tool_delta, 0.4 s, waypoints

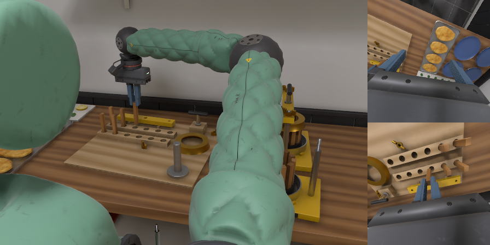R -178 456 1126, 0 100 0, -94 0 35, 11. L -493 266 936, 0 100 0, -99 0 15, 110. Camera 582, -1 43 90, 100 2 0

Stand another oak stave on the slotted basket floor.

R544359479500501551489 L501500500500500500500
